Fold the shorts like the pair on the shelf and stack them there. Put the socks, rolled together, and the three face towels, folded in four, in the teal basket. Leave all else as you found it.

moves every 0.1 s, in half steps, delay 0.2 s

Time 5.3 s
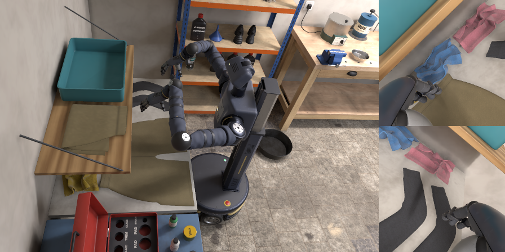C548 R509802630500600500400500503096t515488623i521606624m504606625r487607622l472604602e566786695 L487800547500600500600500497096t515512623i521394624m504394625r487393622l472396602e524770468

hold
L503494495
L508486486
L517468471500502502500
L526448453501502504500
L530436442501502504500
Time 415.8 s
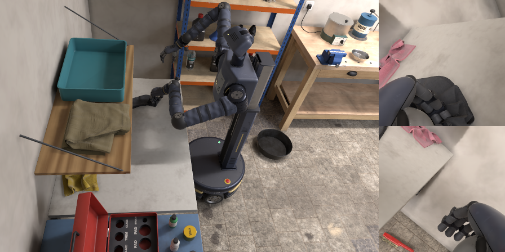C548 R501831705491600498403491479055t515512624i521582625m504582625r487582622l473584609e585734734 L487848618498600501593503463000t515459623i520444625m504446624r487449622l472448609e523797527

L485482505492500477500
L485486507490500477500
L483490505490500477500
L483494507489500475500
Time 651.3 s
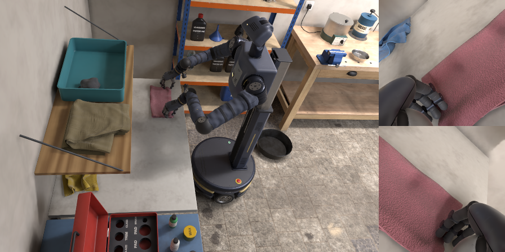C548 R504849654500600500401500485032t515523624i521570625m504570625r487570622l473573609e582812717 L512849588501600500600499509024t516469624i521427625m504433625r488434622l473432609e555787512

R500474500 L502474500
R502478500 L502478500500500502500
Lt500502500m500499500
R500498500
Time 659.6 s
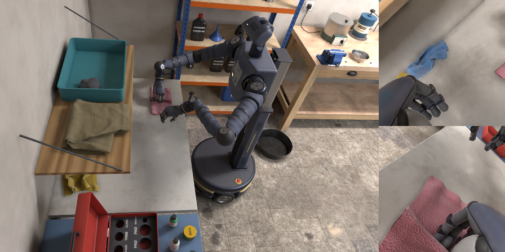C548 R495850621500600500511500401019t515526624i521560626m504560625r487555622l472559609e550806692 L508828556479598501598521498032t515476624i521430625m504430625r488429622l473427609e577772483

Rt500508500i500493500m500495500r500495500l500495500
Rt500509499i500492499m500494499l500495500
Rt500504499i500490498m500494499l500495500
Ri500495498m500494499
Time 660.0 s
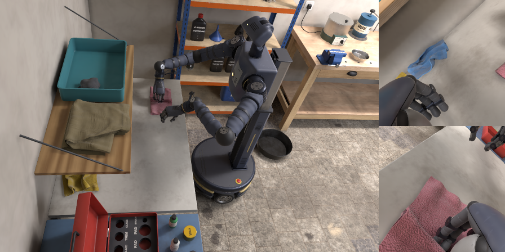C548 R495850621500600500511500401013t515528626i521556627m504556626r487549622l472553609e550806692 L508828556479598501598521498032t515476624i521430625m504430625r488429622l473427609e577772483

R501508504m500494500
Ri499498499m500494499
Rt501513497i499494498m500498498
Rt502522494i499490496m500497497
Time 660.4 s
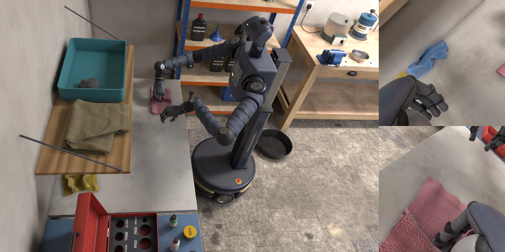C548 R495850620500600500512500401010t515526625i522551626m504551626r487547622l472549609e550806692 L508828556479598501598521498032t515476624i521430625m504430625r488429622l473427609e577772483

Rt503529491i499486494m500495496
Rt503529491i498486494
R500508502
Ri495490496
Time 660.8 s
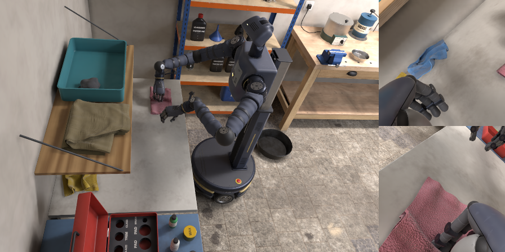C548 R495850621500600500511500401006t515528625i524548625m504551625r487547622l472548609e550806692 L508828556479598501598521498032t515476624i521430625m504430625r488429622l473427609e577772483

Rt503529490m501493497
Ri496488495
hold
hold
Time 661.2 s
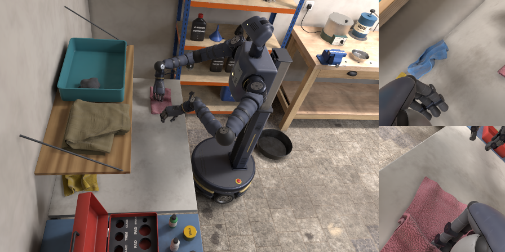C548 R495850621500600500511500401005t514530625i520550625m504551625r487548622l472548609e550806692 L508828556479598501598521498032t515476624i521430625m504430625r488429622l473427609e577772483

hold
hold
hold
hold
R500508500
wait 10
R500502500
R500500500
R500494500
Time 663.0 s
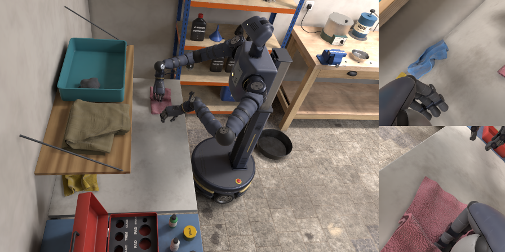C548 R495850621500600500511500401005t513530625i517550625m504550625r487548622l472548609e550805692 L508828556479598500598521498032t515476624i521430625m504430625r488429622l473427609e577772483

R500484500t504527491
R500478500
R500476500
R500474500
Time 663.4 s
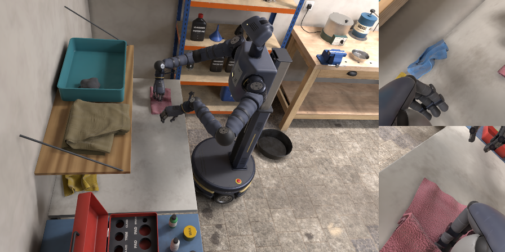C548 R495848621500600500512500401004t513531625i517550625m504550625r487548622l472548609e550805693 L508828556479598501598521498032t515476624i521430625m504430625r488429622l473427609e577772483

R500474500
R500476500
R500476502
R500476502
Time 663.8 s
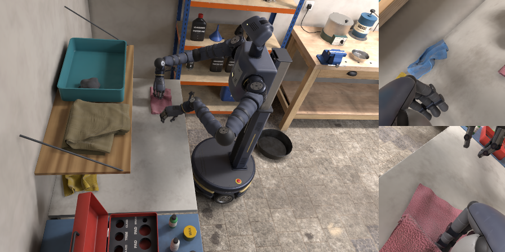C548 R495843621500600500512500401004t513531625i517550625m504550625r487548622l472548609e549803693 L508828556479598501598521498032t515476624i521430625m504430625r488429622l473427609e577772483

R500476500
R500482500
R500490500
R500496500
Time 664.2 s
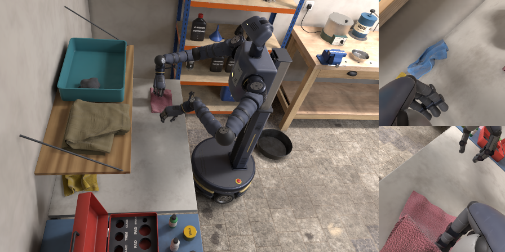C548 R495838621500600500512500401004t513531625i517550625m504550625r487548622l472548609e548801694 L508828556479598500598521498032t515476624i521430625m504430625r488429622l473427609e577772483

hold
hold
hold
R500494500
R500488500 L500496500
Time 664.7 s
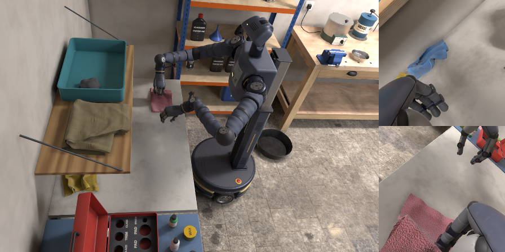C548 R495837621500600500512500401004t513531625i517550625m504550625r487548622l472548609e548801694 L508828556479598501598521498032t515476624i521430625m504430625r488429622l473427609e577772483

R500476500498500500500 L500492500
R502468500 L502488500
R502464500 L502486498
R500464500 L500486498
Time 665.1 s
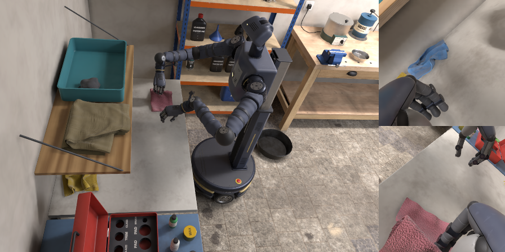C548 R495832621500600499512499401004t513531625i517550625m504550625r487548622l472548609e547800694 L508827556479598500598521498032t515476624i521430625m504430625r488429622l473427609e577771483

R500464500 L500484498
R500462500 L500484500
R500462500 L500482500
R500462500 L502480500
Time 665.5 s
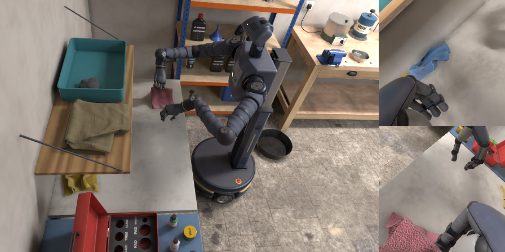C548 R495825621500600499512499401004t513531625i517550625m504550625r487548622l472548609e545797695 L508823556479598501598521498032t515476624i521430625m504430625r488429622l473427609e577770482

R502462500500504500500 L502476498
R502462500500508500500 L502474498
R500460500500510500500 L500470498
R500462500500512500500 L500470498
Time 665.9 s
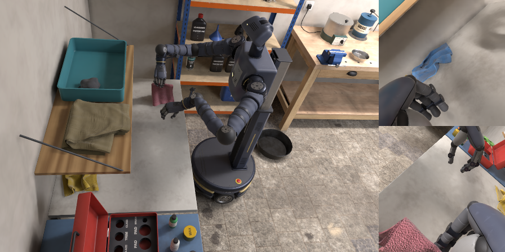C548 R495815621500600499508499400004t513531625i517550625m504550625r487548622l472548609e544794695 L508818556479598501598521498032t515476624i521430625m504430625r488429622l473427609e578768481

R500466500500514500500 L500474500
R500468500500514500500 L500476500
R500472500500516500500 L500478500
R500476500500516500500 L502480498e500486500
